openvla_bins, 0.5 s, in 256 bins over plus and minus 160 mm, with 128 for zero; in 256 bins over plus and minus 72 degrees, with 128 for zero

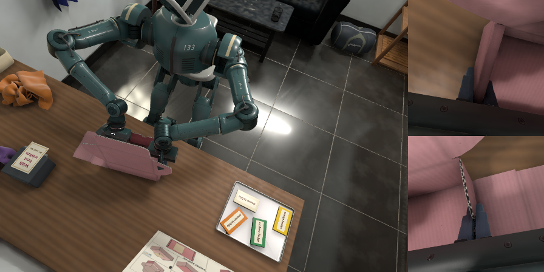R -377 72 1004, -22 86 47, -96 -27 4, 3. L -174 117 1007, -14 58 80, -97 -26 2, 9. Base. Camera 974, 11 -48 -87

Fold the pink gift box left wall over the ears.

128 128 128 128 128 128 1 128 138 137 104 122 128 18 128 128 128
